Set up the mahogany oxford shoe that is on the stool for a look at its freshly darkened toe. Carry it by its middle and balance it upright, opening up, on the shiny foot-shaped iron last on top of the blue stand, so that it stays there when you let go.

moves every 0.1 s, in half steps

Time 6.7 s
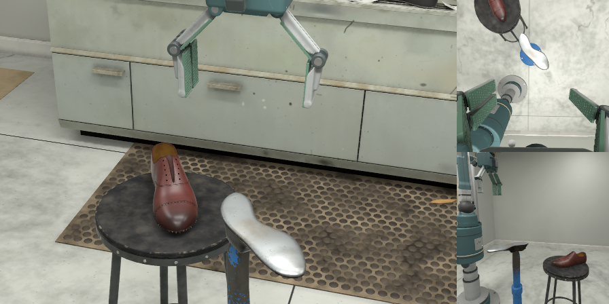C530 R510620497500600500596500472164e387494407

hold
R497504509
R493510526500498500500
R488520551500496500500
R480530572500494500500
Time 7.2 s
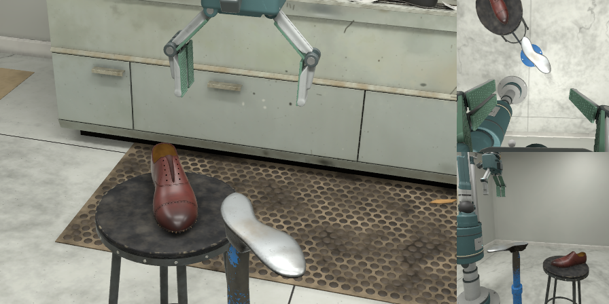C530 R507623505500600500597500474164e389494409

R476536589500492500500
R476540592501492502500
R477542593504492502500
R477544593504492502500
R475546594503492501500
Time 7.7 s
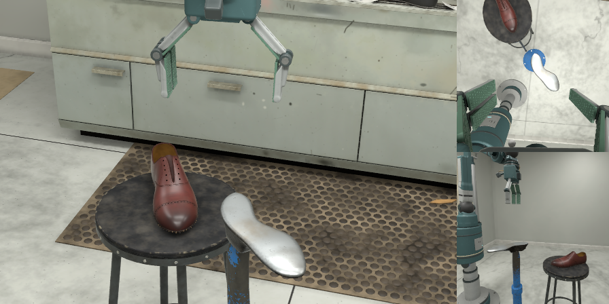C530 R500635531501600498598499482164e401495422

R475548594503492501500
R476548592504492502500
R478550591504490502500
R478550591504492502500
R476552589504492502500
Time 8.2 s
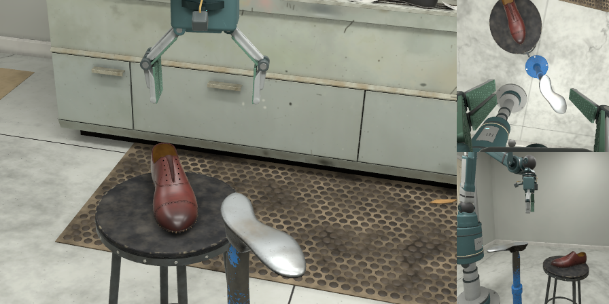C530 R493649557501600498599499490164e411500441

R478554588504492502500
R478556588503492501500
R480558587503492501500
R478558588504492502500
R479560585504492502500
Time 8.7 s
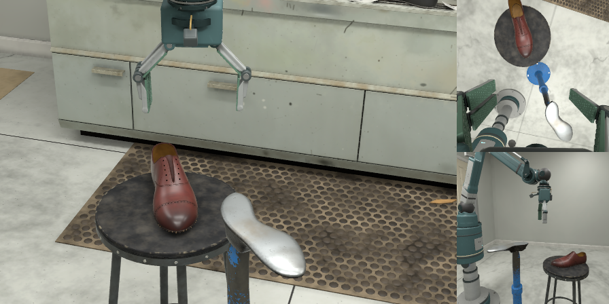C530 R487665581500600498600500498164e419508462

R479560585503492501500
R480562584503492501500
R479564582503492501500
R480566580504492500500
R480568580504492500500
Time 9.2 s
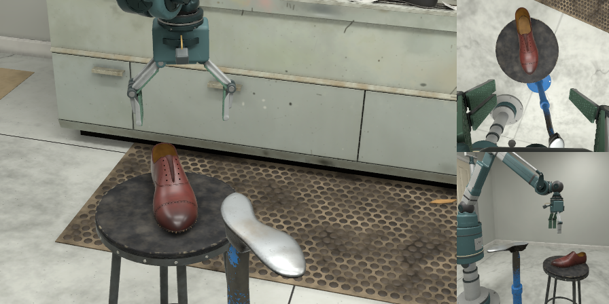C530 R481684604501600499600499505164e424521484

R481570577504492502500
R481572577504492502500
R483572573503492501500
R482576571503492501500
R484578567503492501500
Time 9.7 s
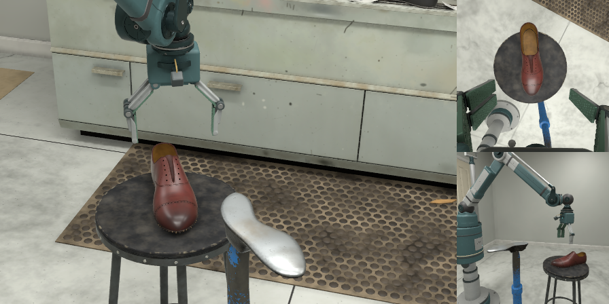C530 R475705625500600499599500513164e427538504

R485578562503492501500
R485574555503492501500
R489566543503494501500
R494550528503496501500
R495534518
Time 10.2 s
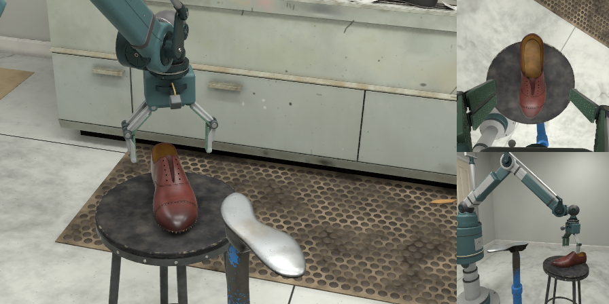C530 R472722637500600499598500519164e429554518

R497516509502498499500
hold
hold
hold
R500504500500500500490
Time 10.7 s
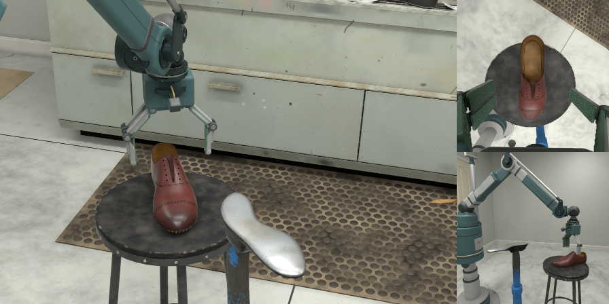C530 R472724638500600500598500520164e428555520

R499524503
R499546503500500500476
R499560503
R499562503500500500465
R499552503
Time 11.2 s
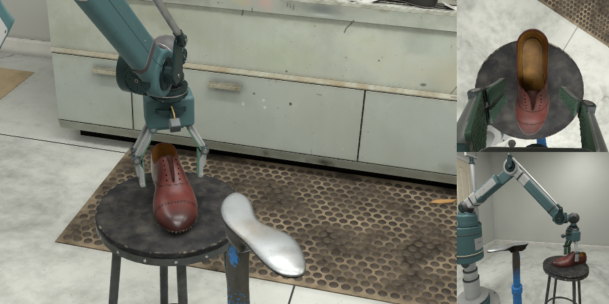C530 R472738638501600500598499520122e430563525

R500538500500500500485
R500522500
R501514502498500501460
R500508500498500501460
R500506500500500500460
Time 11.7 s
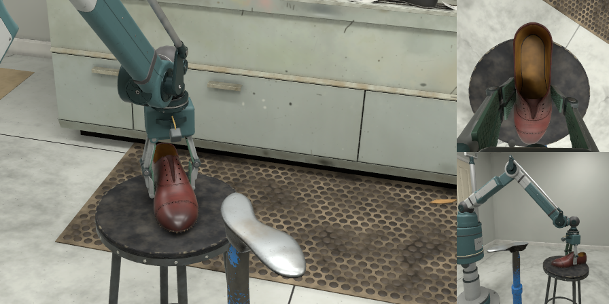C530 R472743638500600499598500520083e431567527

R500502500501500502490
R500504500501500502490
R500504500502500499490
R500504500500500500490
R500504500500500500490
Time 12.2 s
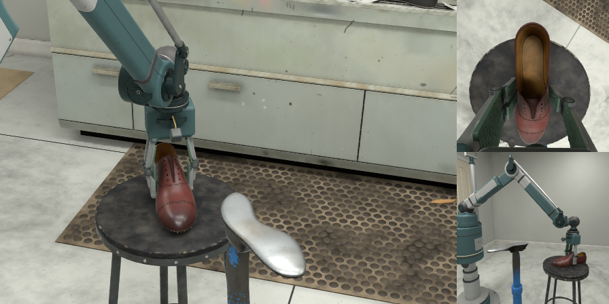C530 R472743638500600499598500520077e431568527

R500504500502500499490
hold
hold
R502490499
R502474496502498499500
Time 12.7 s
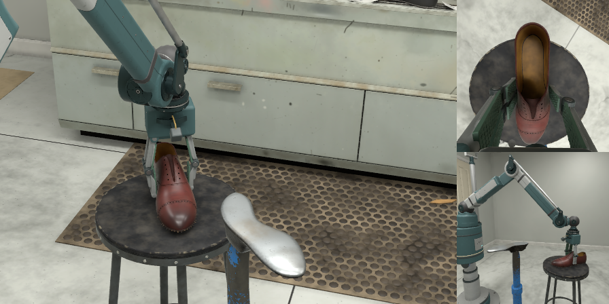C530 R472741638500600500598500520076e431567527

R502448492
R502426489500498500500
R506410484498496501500
R509402477500494500500
R510400472500494500500
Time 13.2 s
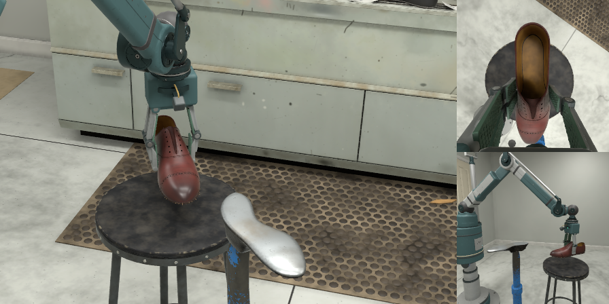C530 R474718634500600500597500524076e429552517

R512402466500496500500
R516408459500496500500
R517410453499494498500
R520416446497494499500
R525422439497496499500
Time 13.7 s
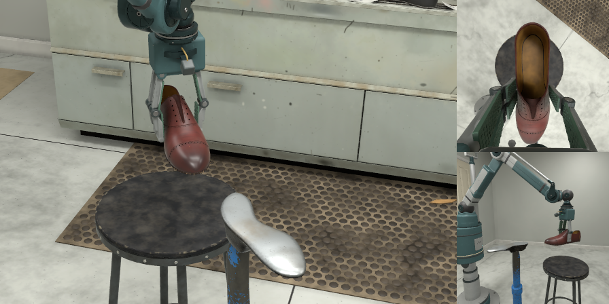C530 R479693621500600500596500529076e427534501

R527428430500496500500
R527436423500496500500
R532446417497496499500
R533454414496494500500
R533462412497494499500
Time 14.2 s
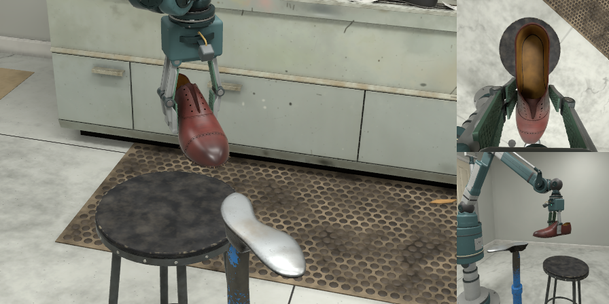C530 R487678598500600501594500534076e425520481

R536470408497496499500
R536478405497496499500
R536484405496496498500
R536488405496496498500
R538494404494494499500
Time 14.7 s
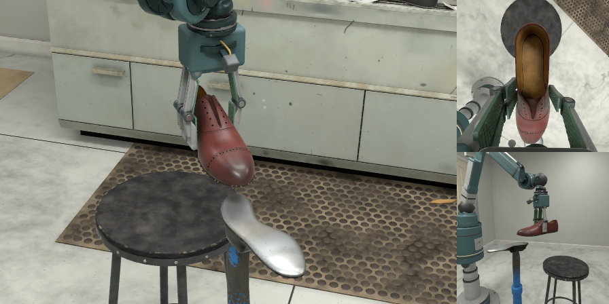C530 R497673571500600502593499538076e424510463

R538498404496494500500
R538502404497496499500
R537504402496496498500
R538506404496496498500
R538510404494496499500
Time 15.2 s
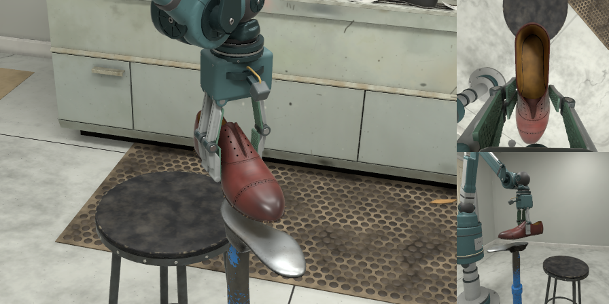C530 R508674544500600502591500542076e425505450

R537512410494496499500
R533512422496496498500
R526510433496496498500
R519506452
R514504470
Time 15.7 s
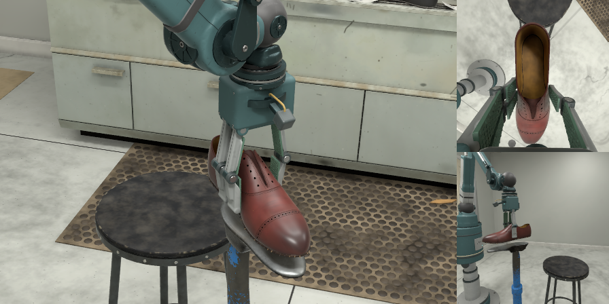C530 R515677526500600501589500545076e426504443

R506504487
hold
R501498502
hold
hold
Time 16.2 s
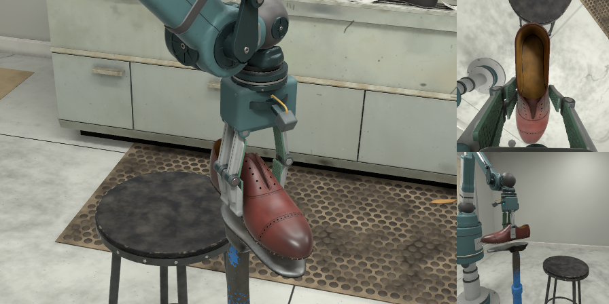C530 R515677525500600500589500545076e426504443

R500500500500498500500
R500506500
R500516500
R500524500
R500524500
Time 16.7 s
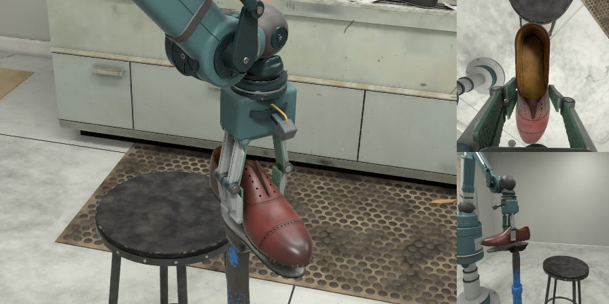C530 R515681525500600500589500546076e428505445

R500520500
R500514500
R500510500
R500506500
R500504500500500500540
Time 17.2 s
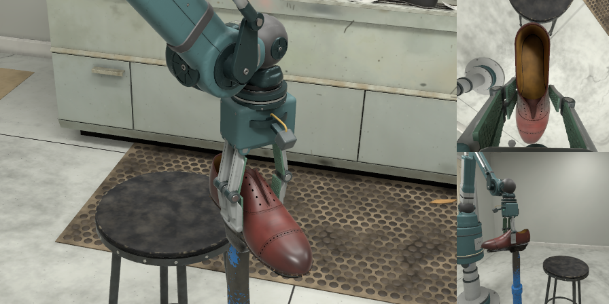C530 R515685525500600500589500546076e431506447

hold
R500504500
hold
hold
hold
hold
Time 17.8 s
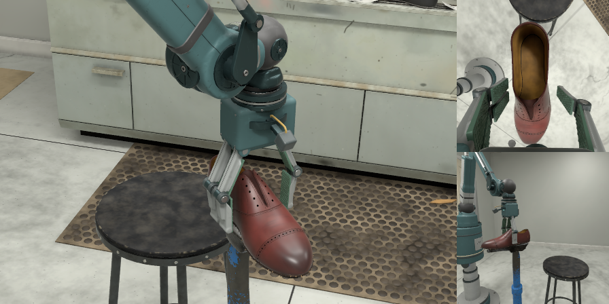C530 R515685525500600500589500546117e431506447

hold
hold
hold
R500490500500500500540
R500476500500500500540
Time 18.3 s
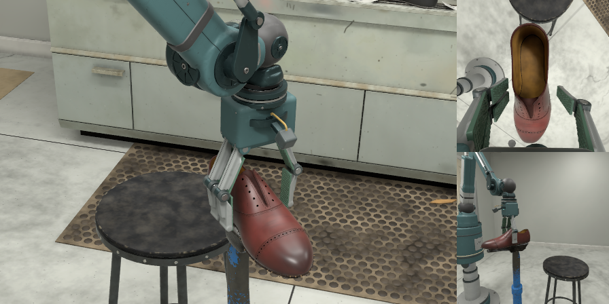C530 R515684525500600500589500546117e430506447

R500460500500500500540
R500446500500500500540
R497428499500500500535
R496412498
R494406494
